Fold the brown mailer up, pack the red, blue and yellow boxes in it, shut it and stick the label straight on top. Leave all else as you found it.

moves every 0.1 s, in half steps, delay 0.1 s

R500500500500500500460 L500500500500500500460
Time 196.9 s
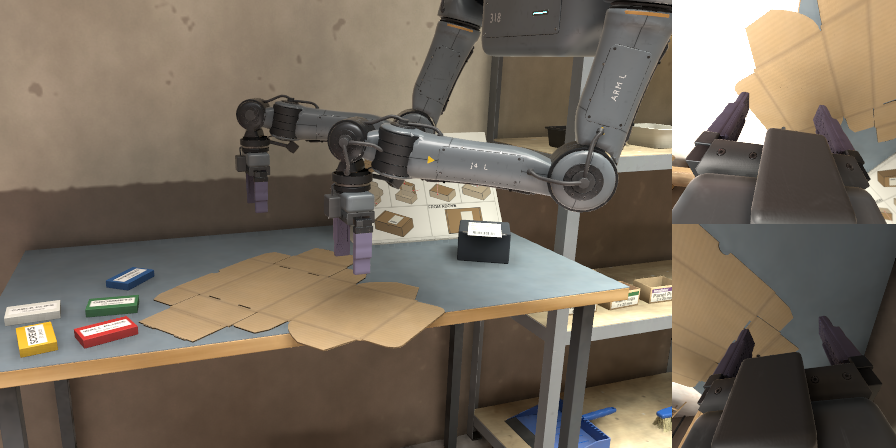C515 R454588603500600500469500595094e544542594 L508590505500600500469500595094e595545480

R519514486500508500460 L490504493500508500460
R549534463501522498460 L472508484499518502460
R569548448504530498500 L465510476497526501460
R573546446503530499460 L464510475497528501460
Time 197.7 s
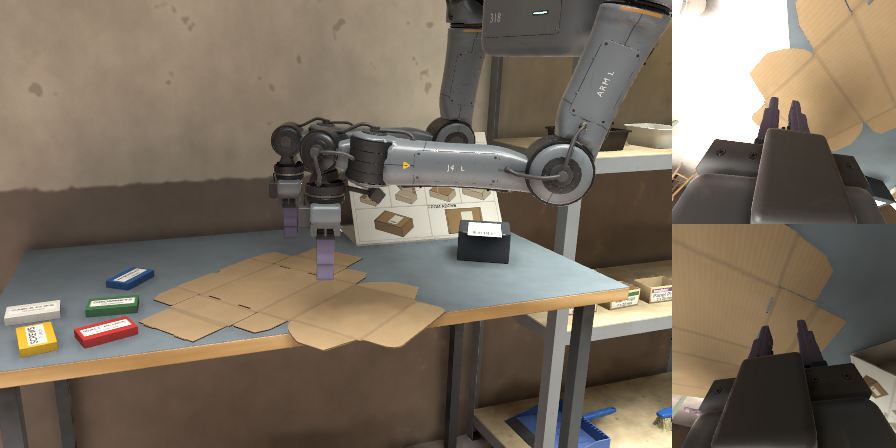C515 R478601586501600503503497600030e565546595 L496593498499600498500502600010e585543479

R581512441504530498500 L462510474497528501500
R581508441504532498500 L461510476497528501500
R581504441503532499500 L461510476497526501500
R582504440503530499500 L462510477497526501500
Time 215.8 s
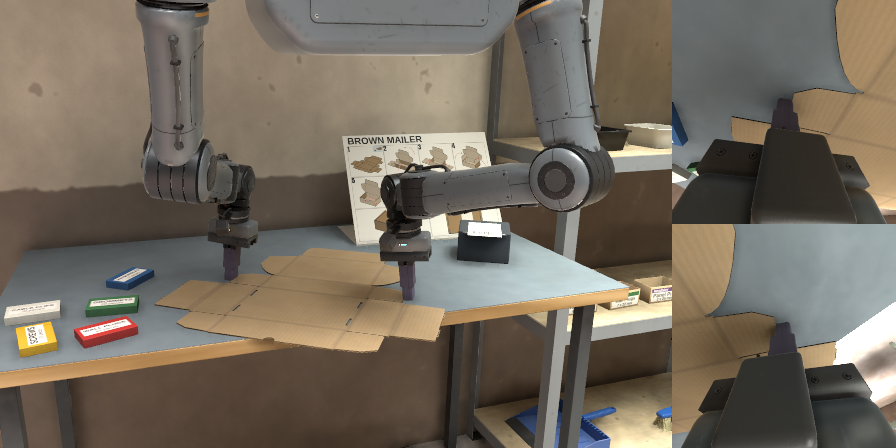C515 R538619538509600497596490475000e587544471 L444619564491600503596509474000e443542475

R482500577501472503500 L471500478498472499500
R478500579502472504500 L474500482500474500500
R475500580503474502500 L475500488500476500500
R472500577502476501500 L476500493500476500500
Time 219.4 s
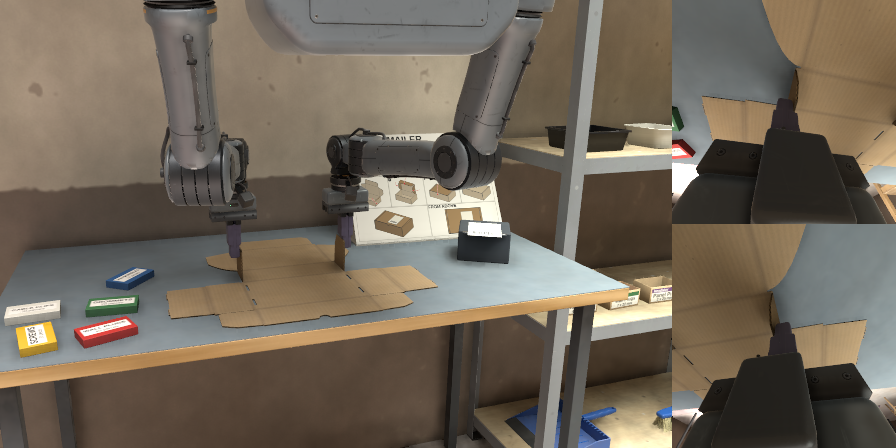C515 R505606583500600501595499531000e556543508 L449606565500600500595500531000e452543474

R457538485499500502500 L544538513
R471542490 L530542509
R481540492 L518540505
R491524496 L509524501
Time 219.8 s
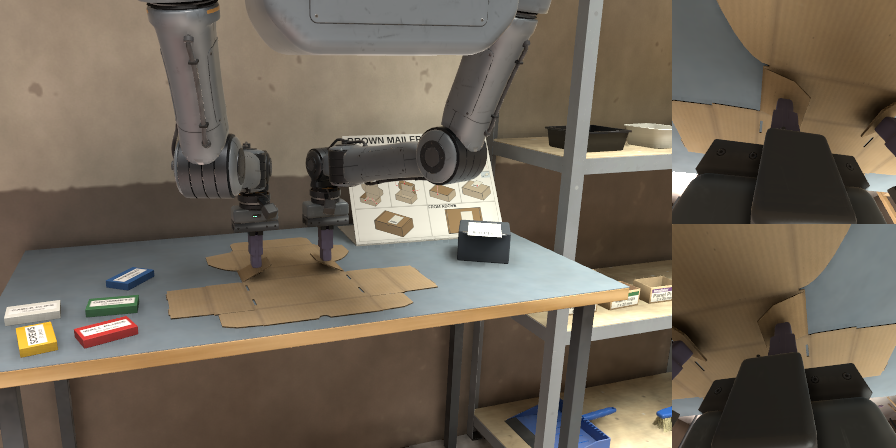C515 R495614579500600500595500531000e550542510 L458614568500600500595500531000e454541479

hold
hold
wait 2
R503498499 L498498499
R514474505 L486474495
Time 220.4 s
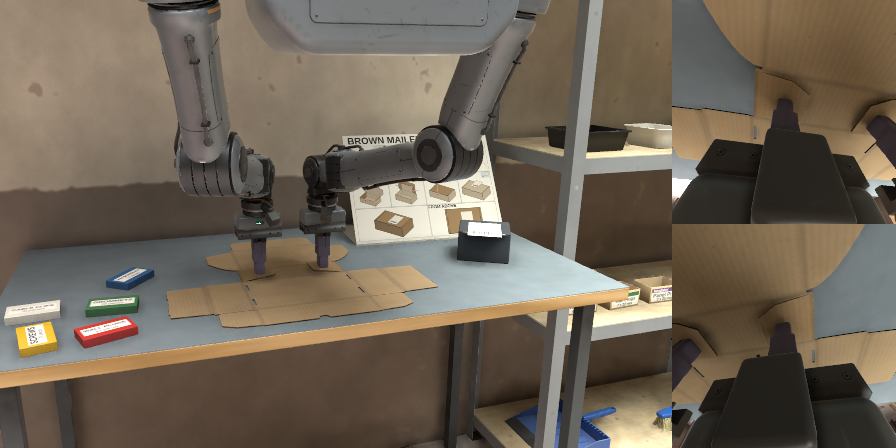C515 R494616579500600500595500531000e549541510 L459616568500600500595500531000e455541480

R528450509 L472450491
R544448513 L457450485
R556462517 L445462482
R563484521 L437482479
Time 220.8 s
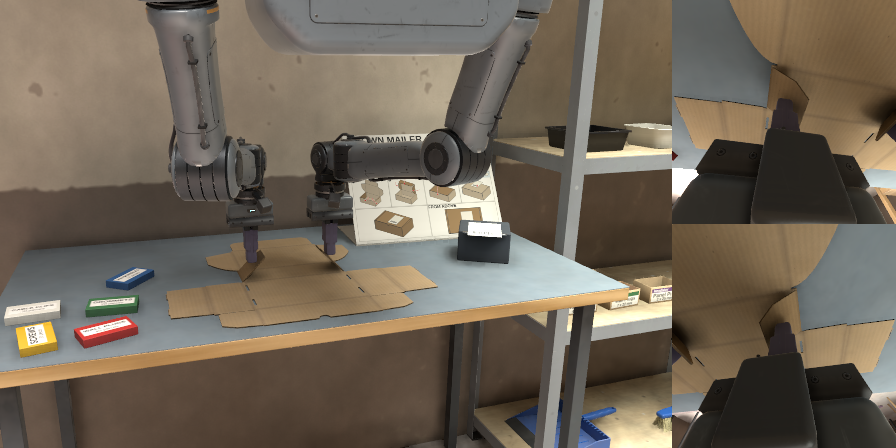C515 R499608581500600500595500531000e553543508 L454608566500600500595500531000e453542476

R562500515 L442498475
R561506478501502498500 L464504449499498502500
R558504440501502496500 L490506418498498503500
R555506419501502496500 L502508400498498503500
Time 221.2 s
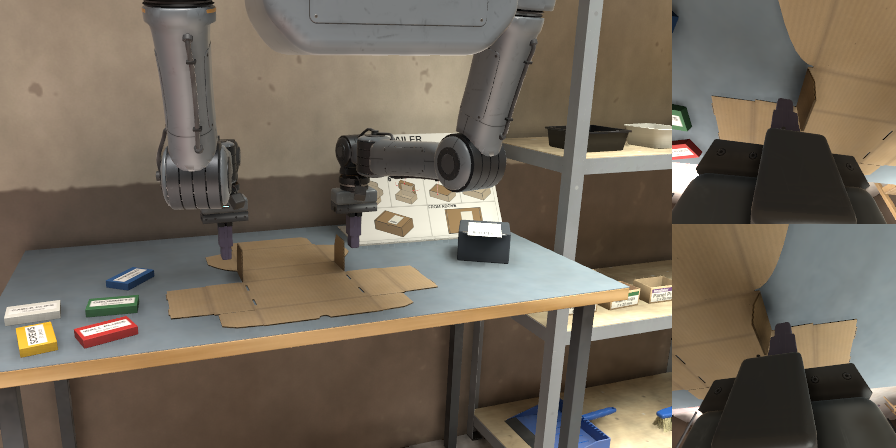C515 R513606582500600501595500530000e560545504 L442606560500600500595500531000e450545469

R554506421501502496500 L502506405499496504500
R553504425501504496500 L500504411499496504500
R553504425502504497500 L501504409498498503500
R553508422502502497500 L504506406498498503500
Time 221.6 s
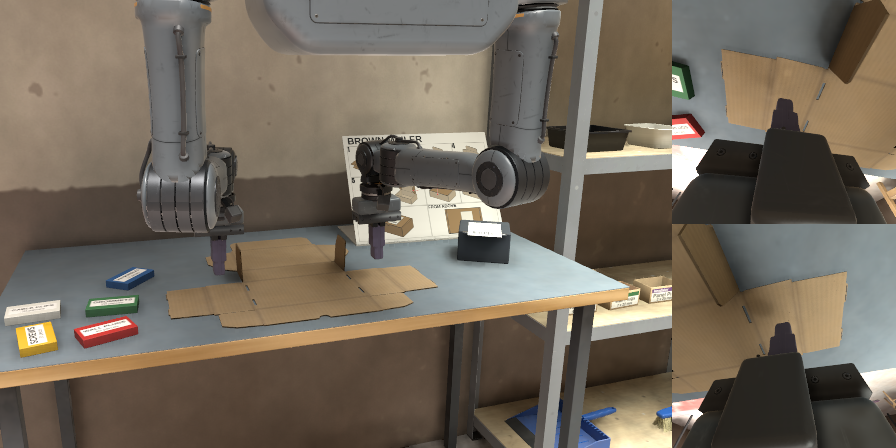C515 R525607564503600501596497528000e573547488 L442607538497600499594503534000e450547448

R551510421501502496500 L504510406498496503500
R547514423499504497500 L504516409499496504500
R543518425499504497500 L508520414499498504500
R534526439501502496500 L508526431498498503500
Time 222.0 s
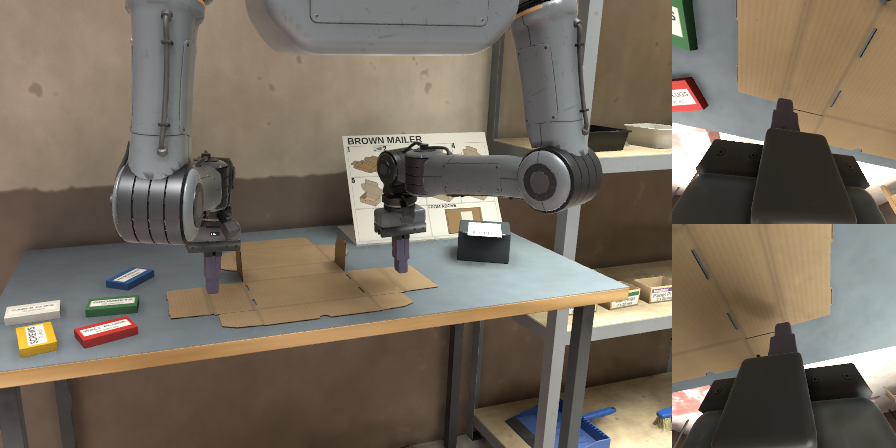C515 R536609547506600502596494526000e586544473 L443609517494600498593506536000e447544428

R524534461 L505534453
R513538485501502498500 L502538479499498502500
R504538493 L500536493
R501524498 L497522501
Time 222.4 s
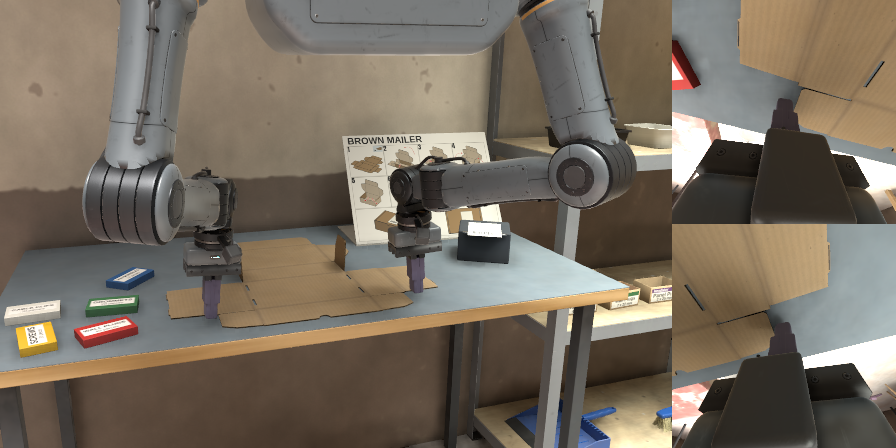C515 R542616537508600503597492524000e594541468 L445616506492600497593508537000e444541419

hold
hold
R498504499 L502504501
L502506501
Re498490506 Le495488504
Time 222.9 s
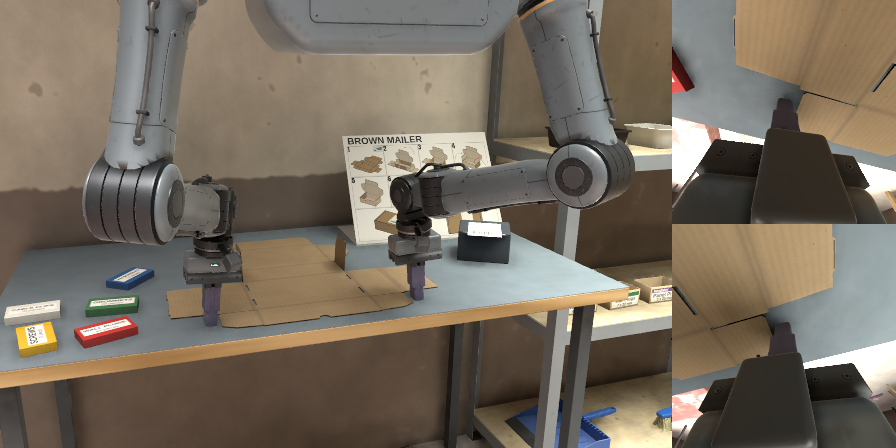C515 R542619537508600503597492524000e593541468 L445619506492600497592509537000e444541420

R498506499e497478508 Le497478508
Re493474507 Le500472510
Re491472506 Le502472511
Re490470508 Le502470511
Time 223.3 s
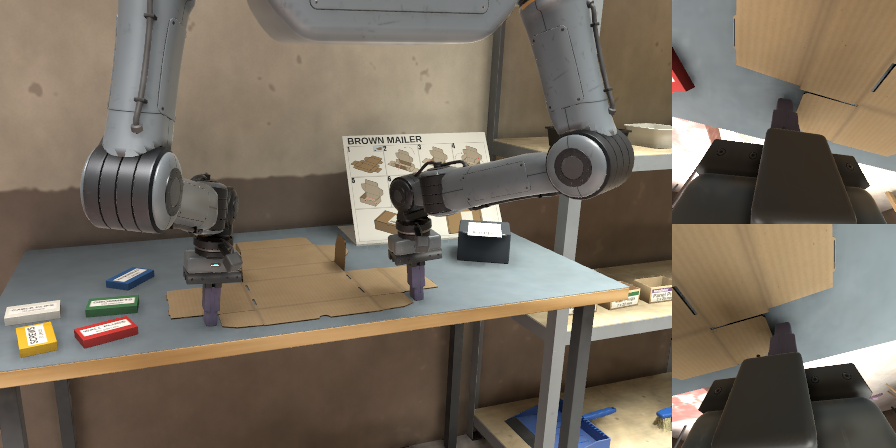C515 R542619537508600503597491524000e593537469 L445619506492600497592509537000e444537421

Re487470508 Le504468512
R498504499e488470507 Le504470512
Re490476508 Le502474511
Re493482507 L502504501e502482508
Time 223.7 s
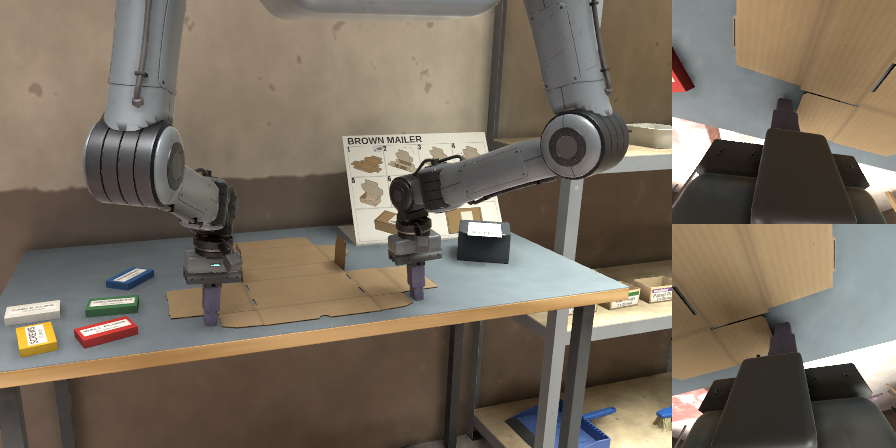C515 R542619537508600503597491524000e591530470 L445619506492600497592509537000e444530423

R498502499 Le501488506
hold
hold
R497504501
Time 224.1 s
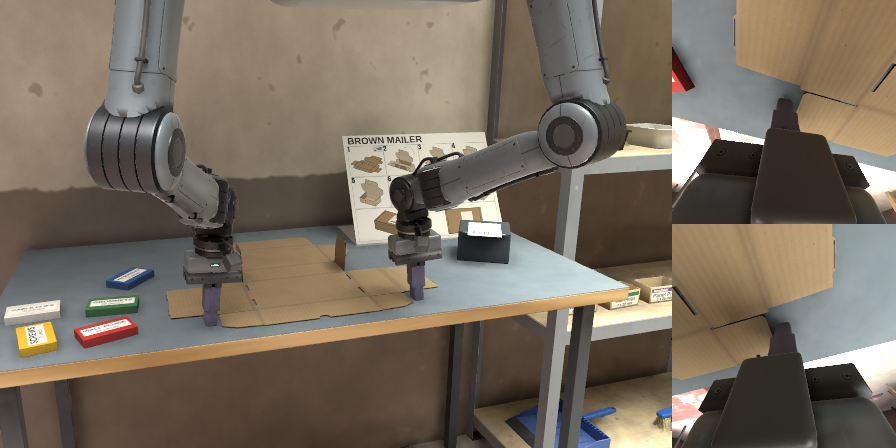C515 R542619537508600503597491524000e590527471 L445619506492600497592509537000e445527425

R493504500 L505504503
R488504499 L511504505
R482504498 L516504508
R479504498497500501500 L516502508498500499500
R481500497487500498500 L516498508488500492500
